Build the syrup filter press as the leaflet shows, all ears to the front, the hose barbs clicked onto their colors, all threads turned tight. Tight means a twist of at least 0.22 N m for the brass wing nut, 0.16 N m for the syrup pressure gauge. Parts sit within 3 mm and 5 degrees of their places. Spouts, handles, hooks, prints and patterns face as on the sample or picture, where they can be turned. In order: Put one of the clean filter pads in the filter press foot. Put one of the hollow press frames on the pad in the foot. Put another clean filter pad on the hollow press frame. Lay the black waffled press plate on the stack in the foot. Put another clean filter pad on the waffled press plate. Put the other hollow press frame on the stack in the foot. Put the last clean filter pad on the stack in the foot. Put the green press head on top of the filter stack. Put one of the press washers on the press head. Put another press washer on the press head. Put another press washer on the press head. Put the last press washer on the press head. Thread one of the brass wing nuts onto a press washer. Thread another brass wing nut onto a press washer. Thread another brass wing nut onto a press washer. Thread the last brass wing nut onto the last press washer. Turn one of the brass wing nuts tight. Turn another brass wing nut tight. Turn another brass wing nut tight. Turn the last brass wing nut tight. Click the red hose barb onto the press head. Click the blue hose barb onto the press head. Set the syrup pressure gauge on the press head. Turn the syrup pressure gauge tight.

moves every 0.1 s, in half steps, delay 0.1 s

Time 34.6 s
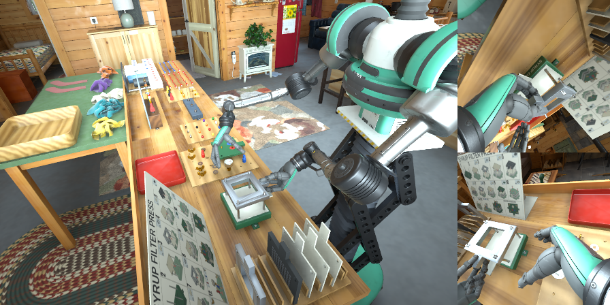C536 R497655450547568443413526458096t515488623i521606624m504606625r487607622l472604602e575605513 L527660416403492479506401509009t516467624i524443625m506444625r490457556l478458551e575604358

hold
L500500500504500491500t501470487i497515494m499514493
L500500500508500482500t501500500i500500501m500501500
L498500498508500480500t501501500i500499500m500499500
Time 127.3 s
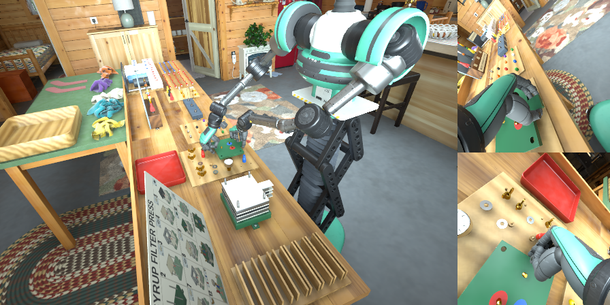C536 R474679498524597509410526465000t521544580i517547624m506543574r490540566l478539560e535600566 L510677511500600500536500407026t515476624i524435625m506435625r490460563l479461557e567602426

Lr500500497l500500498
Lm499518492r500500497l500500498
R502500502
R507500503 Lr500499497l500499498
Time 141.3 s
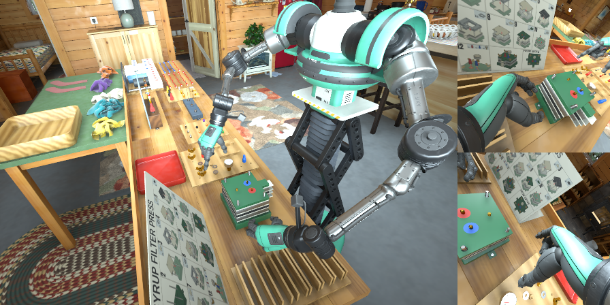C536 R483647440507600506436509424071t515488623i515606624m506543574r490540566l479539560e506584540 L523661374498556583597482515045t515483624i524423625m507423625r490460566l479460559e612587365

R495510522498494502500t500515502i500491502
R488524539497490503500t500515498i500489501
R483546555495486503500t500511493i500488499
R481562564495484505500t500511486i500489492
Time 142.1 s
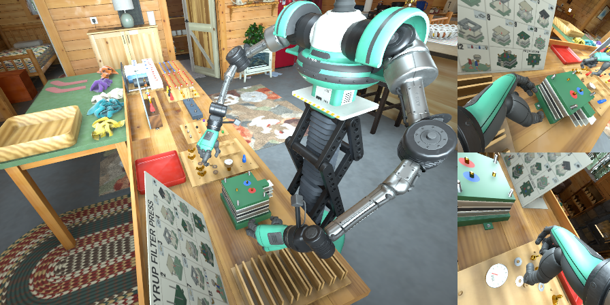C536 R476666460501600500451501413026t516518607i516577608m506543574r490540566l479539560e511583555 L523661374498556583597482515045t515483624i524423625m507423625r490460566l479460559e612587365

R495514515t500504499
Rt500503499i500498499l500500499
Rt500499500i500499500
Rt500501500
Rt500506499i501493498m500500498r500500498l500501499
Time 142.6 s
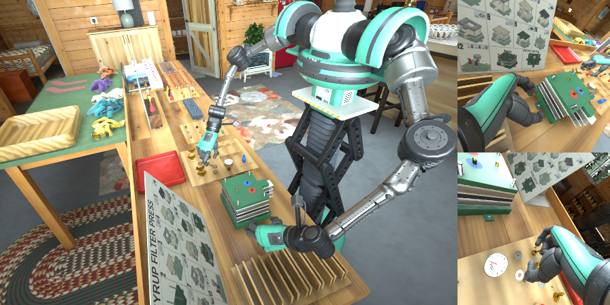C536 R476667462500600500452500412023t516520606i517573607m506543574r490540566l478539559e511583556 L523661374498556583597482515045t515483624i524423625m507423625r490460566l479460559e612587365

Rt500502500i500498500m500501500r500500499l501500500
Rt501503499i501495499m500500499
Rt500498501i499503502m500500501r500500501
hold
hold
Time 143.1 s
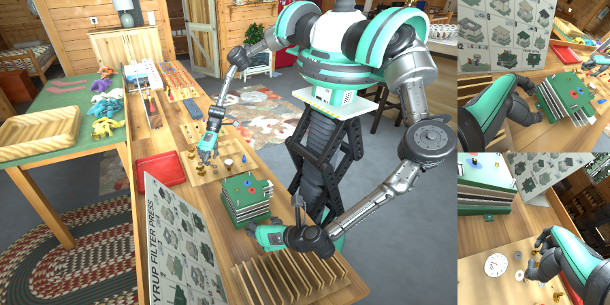C536 R476667462500600500452500412018t517524606i517570607m506544574r490540566l479539559e511583556 L523661374498556583597482515045t515483624i524423625m507423625r490460566l479460559e612587365

R509514496i500501500
R515530493
R517542492
R511544494
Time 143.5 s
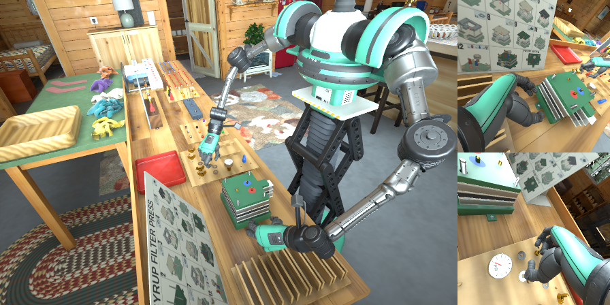C536 R478672461500600500452500412020t516522607i517571608m506544574r490540566l479539559e512586554 L523661374498556583597482515045t515483624i524423625m507423625r490460566l479460559e612587365

R507540494
R502534500
R500524500
R500516500
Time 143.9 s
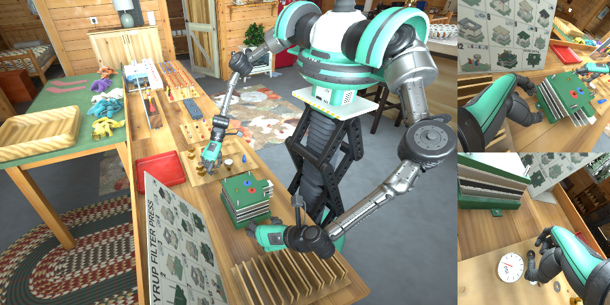C536 R479680460500600500452500412020t516522607i517571608m506544574r490540566l479539559e514590551 L523661374498556583597482515045t515483624i524423625m507423625r490460566l479460559e612587365

hold
R500502502
hold
hold
Rt501503500i501497500
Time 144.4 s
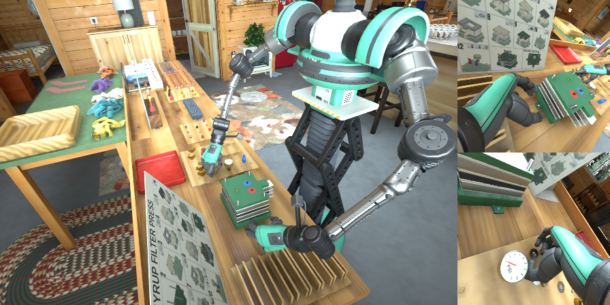C536 R479682460500600500452500412020t516522607i517571608m506544574r490540566l479539559e514591550 L523661374498556583597482515045t515483624i524423625m507423625r490460566l479460559e612587365

Rt501505500i501495500
Ri501495500
Ri500495500
Rt500502500i500495500
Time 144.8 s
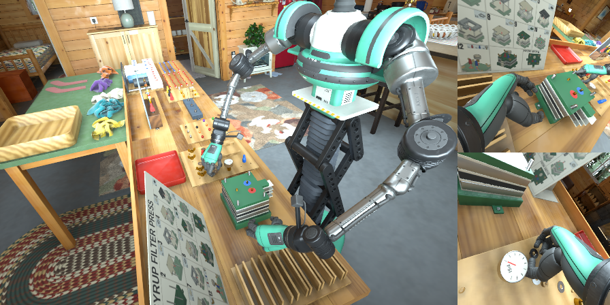C536 R479682460500600500452500412013t517527607i518566608m506544574r490540566l479539559e514591550 L523661374498556583597482515045t515483624i524423625m507423625r490460566l479460559e612587365

Ri500495500
Rt500502500i500495500
Rt500503500i500499500
R500500500t500500499i500499499
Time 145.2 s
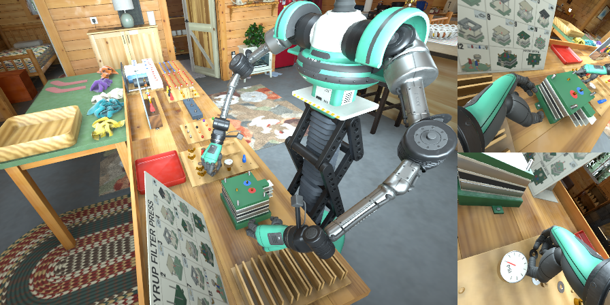C536 R479682460500600500452500412009t517529607i518562609m506543574r490540566l479539559e514591550 L523661374498556583597482515045t515483624i524423625m507423625r490460566l479460559e612587365

Rt501502498i501496498m500500499r500500499l500501499
Rt501503498i501495498m500500497r500500497l500500498
Ri501495498l500500497
Rm500500497r500500497
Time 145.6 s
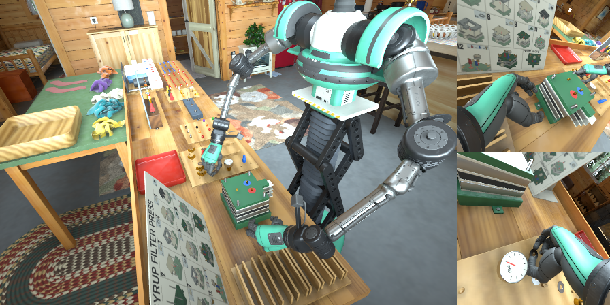C536 R479682460500600500452500412009t518529607i518562608m506544572r490540564l479539557e514591550 L523661374498556583597482515045t515483624i524423625m507423625r490460566l479460559e612587365

Rm500500497r500500497l501501497
Rm500500497r500500497
R500498500t499501499i500496499m500500497r500501498l500501498
R500490500
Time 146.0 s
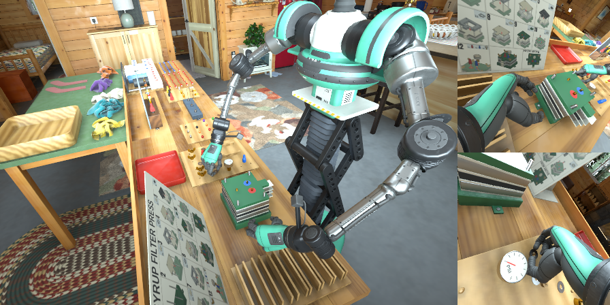C536 R479682460500600500452500412008t518529607i518562608m506544568r490540560l479540554e514591551 L523661374498556583597482515045t515483624i524423625m507423625r490460566l479460559e612587365

R500476500
R500456500i501496498m500500501l500500501
R503440495
R507432478e485476507
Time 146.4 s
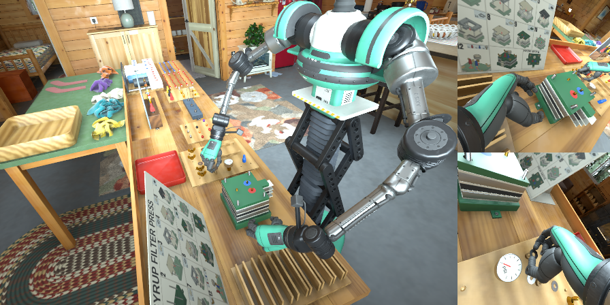C536 R479673459500600500452500412008t518529607i518562609m506544568r490541560l478540555e513587554 L523661374498556583597482515045t515483624i524423625m507423625r490460566l479460559e612587365

R515430456e483482489
R523436436
R527444420500500498500
R530450414
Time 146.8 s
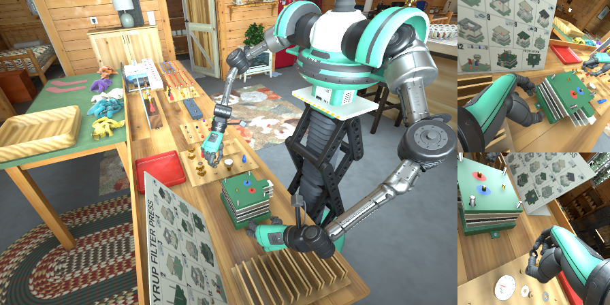C536 R484659447500600500452500412008t518529607i518562609m506544568r490541560l478540555e510586548 L523661374498556583597482515045t515483624i524423625m507423625r490460566l479460559e612587365

R530452412
R531460409
R533470407e493508420
R534484404e498508415
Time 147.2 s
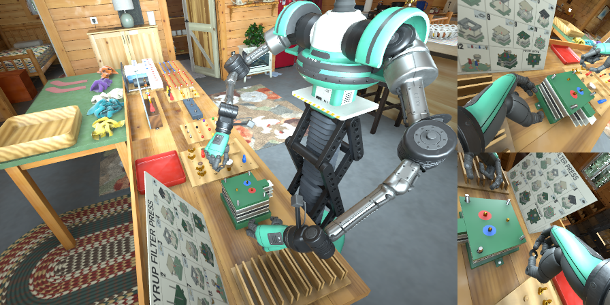C536 R491651427501600500452500412008t518529607i518562609m506544568r490541560l478540555e508588532 L523661374498556583597482515045t515483624i524423625m507423625r490460566l479460559e612587365

R534494402e507512410
R534500402498500500500e514512407
R532500403e521506407
R531502407t500502499i501495498m500500499r500501499l501500499e525502409
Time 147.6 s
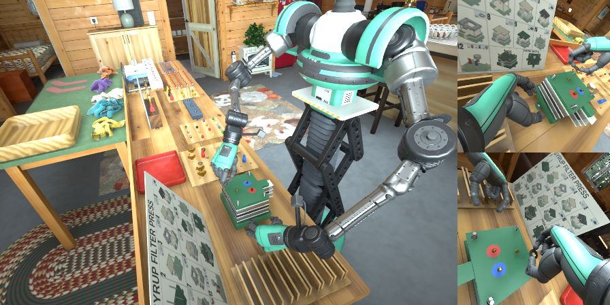C536 R498650405501600499452500412008t518529607i518562609m506544568r490541560l478540555e510590512 L523661373498556583597482515045t515483624i524423625m507423625r490460566l479460559e612587365

R531504417i501495497m500501498e529500416
R522514440t500503498i501494497r500501498l500501498e527502439 L500500500
R512520462m500500497e522502460
R505516485m500500497r499501498l500501498
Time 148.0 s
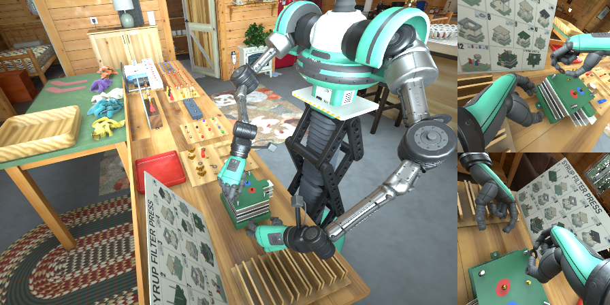C536 R503653391501600499452500412009t518530607i518562609m506544566r490542558l478541553e516590498 L523661373498556583597482515045t515483624i524423625m507423625r490460566l479460559e611587365

hold
Rt499501499i501496498m500501500
Rm500500502r500500501l501499501
Rm500499503r500499502l501499502
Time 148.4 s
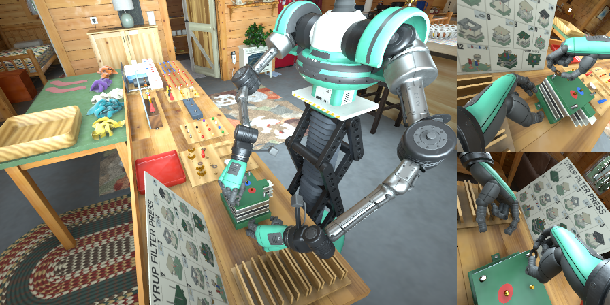C536 R503654391501600499452499412009t518530607i518562609m506545564r490542557l478541552e516590497 L523661374498556583597482515045t515483624i524423625m507423625r490460566l479460559e611587365

Ri500496498m500499503
hold
hold
R500504498
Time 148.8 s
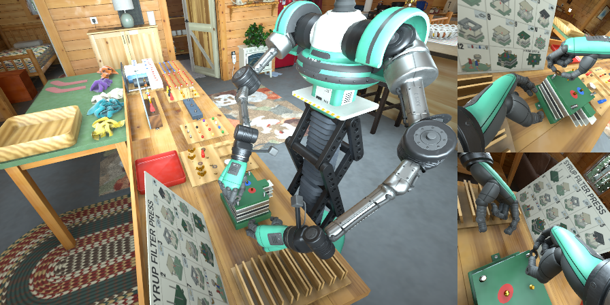C536 R503654391501600499452499412008t517529607i518562609m506544567r490541559l479541554e516590497 L523661373498556583597482515045t515483624i524423625m507423625r490460566l479460559e611587365

R501508496
R501508496
R500508498
R500512500
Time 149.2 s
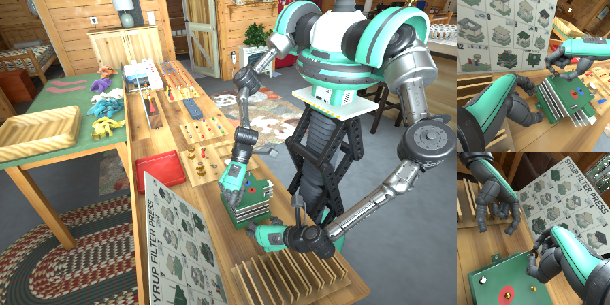C536 R503656390501600499452499412008t517529607i518562609m506544567r490541559l479541554e517591496 L523661373498556583597482515045t515483624i524423625m507423625r490460566l479460559e611587365

R500514500
R500518500
R500518500
R500512500
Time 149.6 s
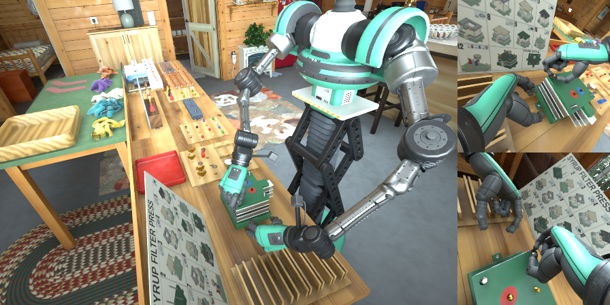C536 R503659390501600499452499412008t517529607i518562608m506544567r490541559l479541554e519592495 L523661373498556583597482515045t515483624i524423625m507423625r490460566l479460559e611587365

hold
hold
Rt500501499i501497498r500500501l500500501
Rt500500499i500499500
Rt500499500i500501500r500500499l500500499
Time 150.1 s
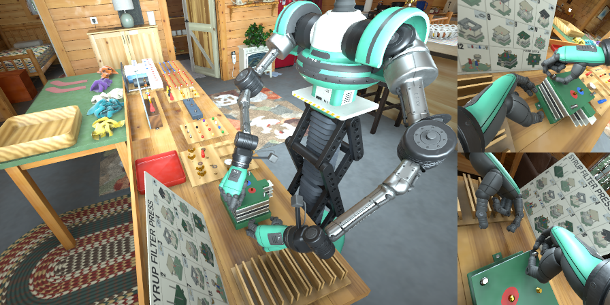C536 R503660390501600499452499412009t518529607i518562608m506544567r490541560l478540555e519592495 L523661373498556583597482515045t515483624i524423625m507423625r490460566l479460559e611587365

Rt500498500i500502500r500500499l500500499
Rt500498500i500503500
Rt499496500i499505500m500500501r500500501l501500501
Rt499494500i499508499m500500504r500499503l501499503
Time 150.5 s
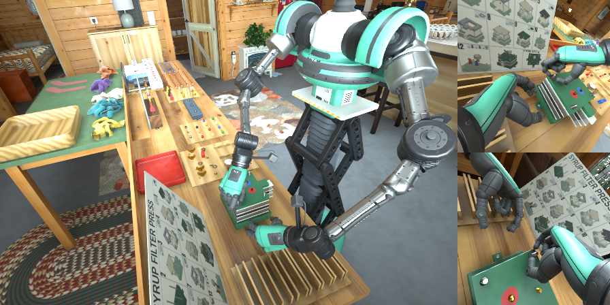C536 R503660390501600499452499412013t517526607i518565609m506544568r490541559l478540554e519592495 L523661373498556583597482515045t515483624i524423625m507423625r490460566l479460559e611587365

Rt499496500i499506499m500500505r500498503l501499504
Rt500498500m500500505r500498503l500499504
Rr500500502l500500502
Rr500500502l500500502
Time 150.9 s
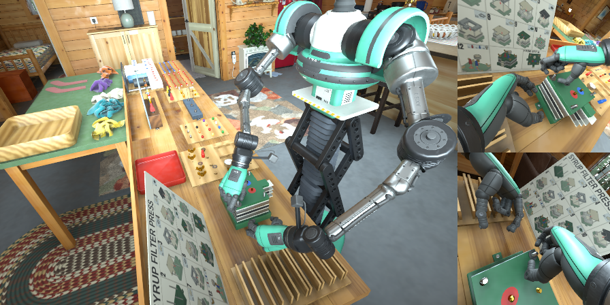C536 R503660390501600499452499412020t517522607i517571608m506544574r490540564l478539558e519592495 L523661373498556583597482515045t515483624i524423625m507423625r490460566l479460559e611587365

Rm500500501r500500502
R500496500r500500502
R500478500
R497458507500502500500
R489460535500504500500
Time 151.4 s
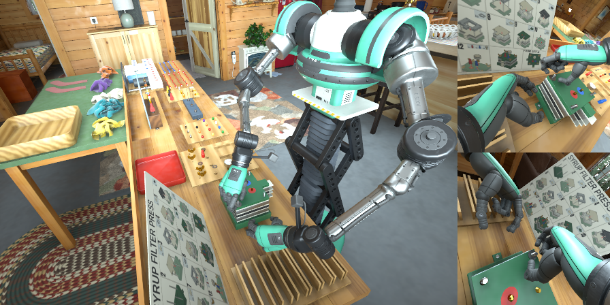C536 R503657390501600499452499412020t517522607i517571608m506544574r490540566l478539559e517591497 L523661373498556583597482515045t515483624i524423625m507423625r490460566l479460559e611587365

R480474566500506500500
R469488593500508500500e464502590
R464496608500508500500e469498601
R462502615502510500500e479498607
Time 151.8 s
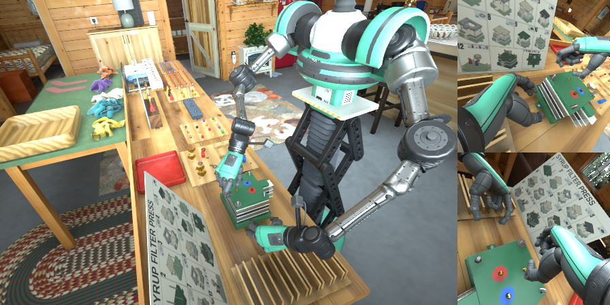C536 R498652406500600498447498415020t517522607i517571608m506544574r490540566l478539559e510591515 L523661373498556583597482515045t515483624i524423625m507423625r490460566l479460559e611587365

R462504617502510500500e486494605
R464512614502510500500e494490604
R463518613502510498500
R463528611502510498500
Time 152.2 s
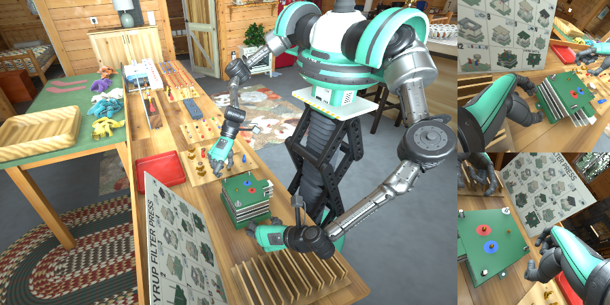C536 R489653430500600499441499419020t517522607i517571608m506544574r490540566l478539559e509590538 L523661373498556583597482515045t515483624i524423625m507423625r490460566l479460559e612587365

R465538610502510500500
R464542608500510500500
R466542606500510500500
R467542600500508500500e517478560
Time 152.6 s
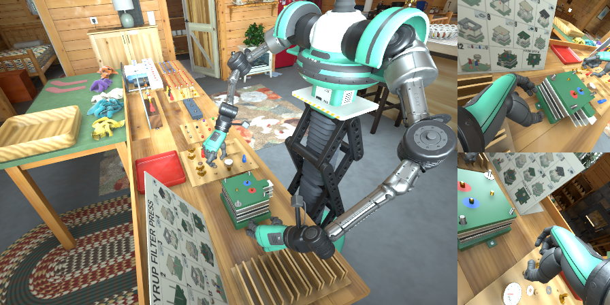C536 R481661454500600499435499424020t517522607i517571608m506544574r490540566l478539559e513587555 L523661373498556583597482515045t515483624i524423625m507423625r490460566l479460559e612587365

R469540593500508500500e515478550
R475530573502508500500
R485522551
R491510526
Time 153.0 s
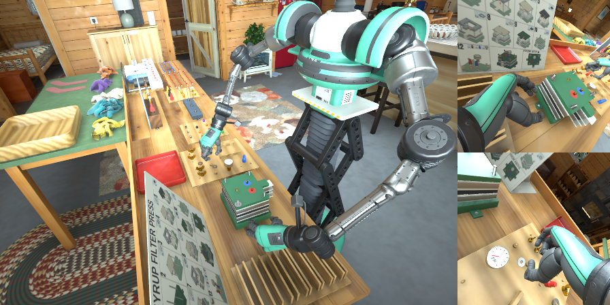C536 R476669472500600500431500428020t517522607i517571608m506544574r490540566l478539559e516583564 L523661374498556583597482515045t515483624i524423625m507423625r490460566l479460559e611587365

hold
hold
hold
hold
R500500500
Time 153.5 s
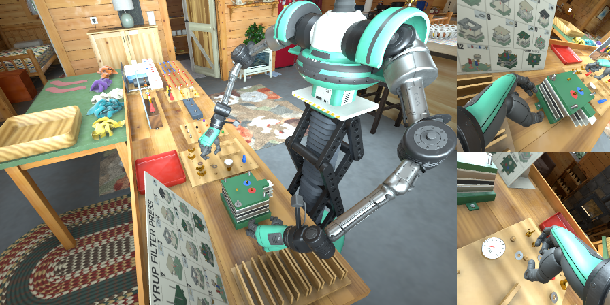C536 R475670474500600500431500428020t517522607i517571608m506544574r490540566l478539559e516583564 L523661373498556583597482515045t515483624i524423625m507423625r490460566l479460559e611587365

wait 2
R505516495
R510532490
R512542489498502502500
R508544492
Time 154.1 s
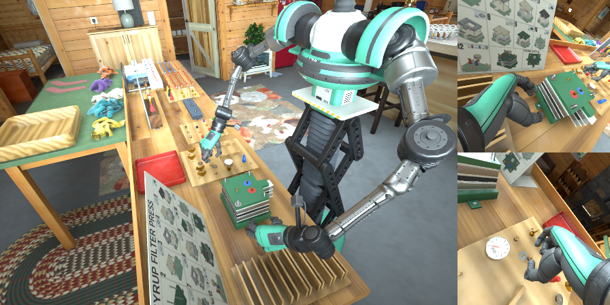C536 R476674473500600500431500428020t517522607i517571608m506544574r490540566l478539559e517585563 L523661373498556583597482515045t515483624i524423625m507423625r490460566l479460559e611587365

R505540495500500500500
R502534498
R500526500
R500516500
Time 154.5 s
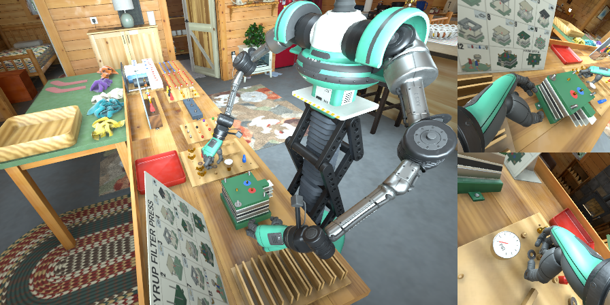C536 R477683472500600500431500428020t517522607i517571608m506544574r490540566l478539559e518591558 L523661373498556583597482515045t515483624i524423625m507423625r490460566l479460559e611587365

R500508502
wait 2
Ri500500501
R500504502t500503500i500498501
Rt500505500i500496501
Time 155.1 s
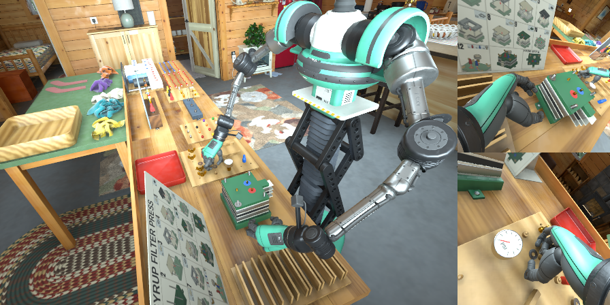C536 R477684472499600500431499428020t517523606i517571607m506544574r490540566l478539559e519592558 L523661373498556583597482515045t515483624i524423625m507423625r490460566l479460559e611587365

R500502502i500496501
Ri501496500
Ri501495500
Rt501501500
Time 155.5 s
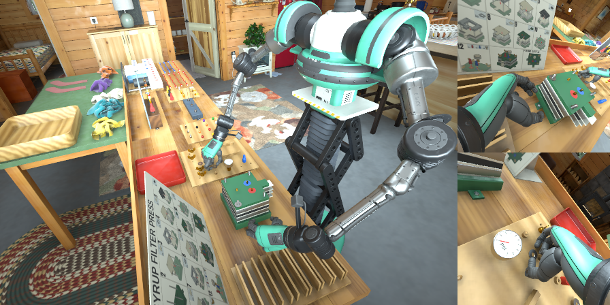C536 R477684472499600500431499428012t517527606i518567607m506544574r490540566l478539559e519592558 L523661373498556583597482515045t515483624i524423625m507423625r490460566l479460559e611587365

R502502502t501502500i500496500
Rt501503501i500496501
Rt500503501i500496501
Rt500500499i500499500
